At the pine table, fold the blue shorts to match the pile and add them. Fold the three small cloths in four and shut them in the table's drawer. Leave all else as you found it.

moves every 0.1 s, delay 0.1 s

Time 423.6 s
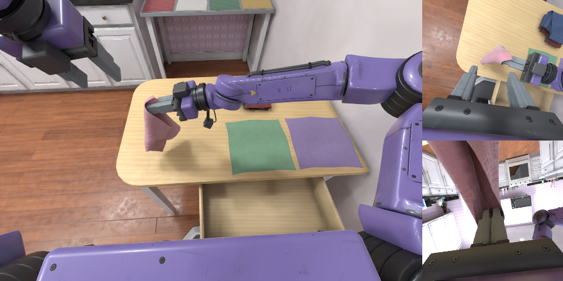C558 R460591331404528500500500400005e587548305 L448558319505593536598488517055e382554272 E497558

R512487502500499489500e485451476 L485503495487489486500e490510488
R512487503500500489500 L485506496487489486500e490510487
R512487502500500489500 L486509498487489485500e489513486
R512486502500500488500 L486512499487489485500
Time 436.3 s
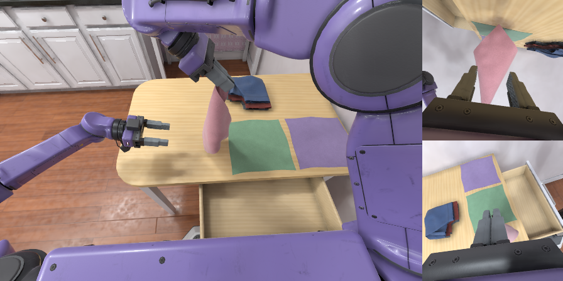C558 R513577336570571494492500400005e537522285 L466624332596526506494500600055e373591257 E497558

hold
hold
hold
hold
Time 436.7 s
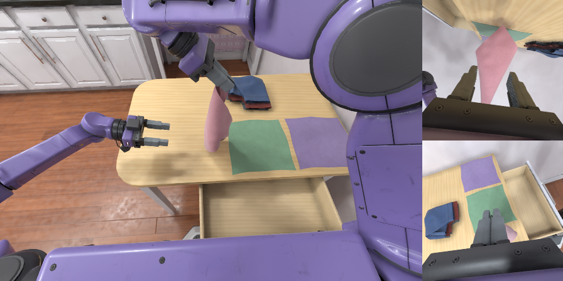C558 R513577336570571494492500400005e537522285 L466624332596526506494500600055e373591257 E497558

hold
hold
hold
hold
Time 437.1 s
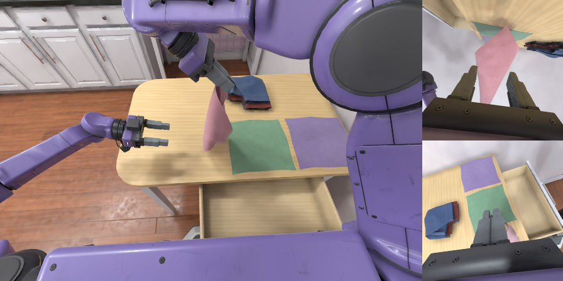C558 R513577336570571494492500400005e537522285 L466624332596526506494500600055e373591257 E497558

hold
hold
hold
hold
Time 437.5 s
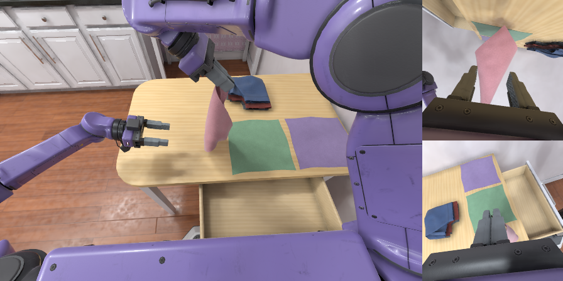C558 R513577336570571494492500400005e537522285 L466624332596526506494500600055e373591257 E497558

hold
hold
hold
hold
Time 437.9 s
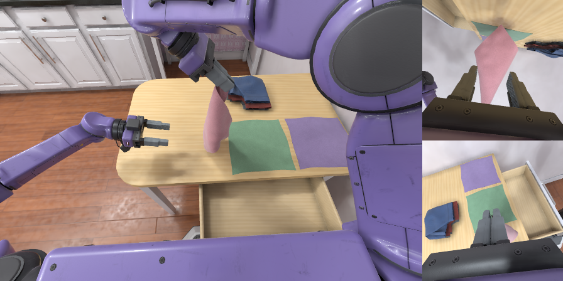C558 R513577336570571494492500400005e537522285 L466624332596526506494500600055e373591257 E497558

hold
hold
hold
hold
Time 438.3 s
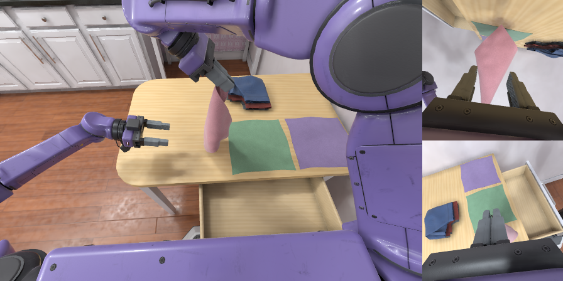C558 R513577336570571494492500400005e537522285 L466624332596526506494500600055e373591257 E497558

hold
hold
hold
hold
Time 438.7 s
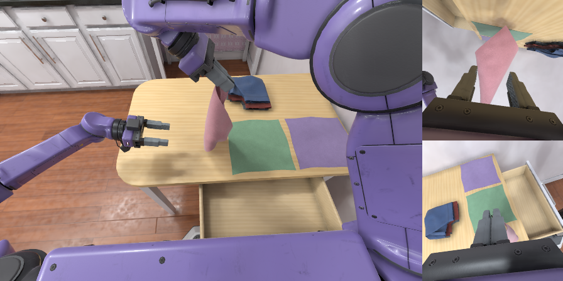C558 R513577336570571494492500400005e537522285 L466624332596526506494500600055e373591257 E497558

hold
hold
hold
hold
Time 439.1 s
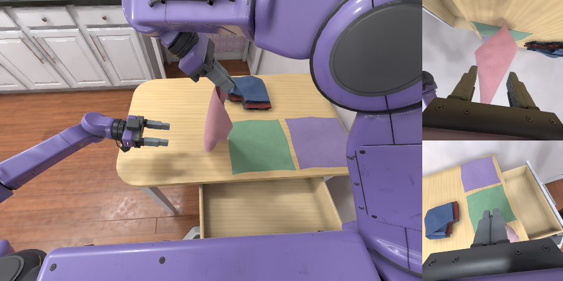C558 R513577336570571494492500400005e537522285 L466624332596526506494500600055e373591257 E497558

hold
hold
hold
hold
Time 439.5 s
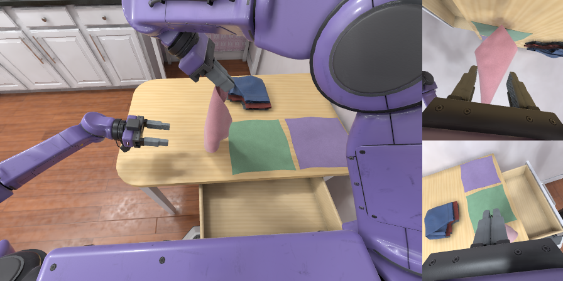C558 R513577336570571494492500400005e537522285 L466624332596526506494500600055e373591257 E497558

hold
hold
hold
hold
